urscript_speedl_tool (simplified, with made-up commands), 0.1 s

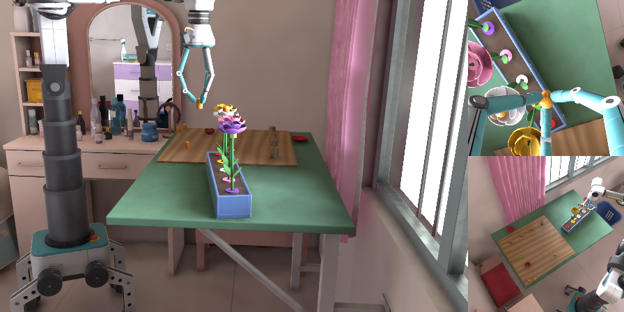R -94 201 1240, 0 100 1, -60 -1 80, 13, tips 0 -12 199, 12 7 199, -11 7 199. Base. Camera 1253, 0 28 96, 100 -2 0

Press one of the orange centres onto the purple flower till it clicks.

speedl(in_tool([0.022, -0.261, -0.061, -0.02, -0.01, 0.23]), a=5)
rq_move(255)
set_thumb([0.000, 0.000, 0.000])
set_index([0.000, 0.000, 0.000])
set_middle([0.000, 0.000, 0.000])
set_base([0.000, 0.000, 0.00])
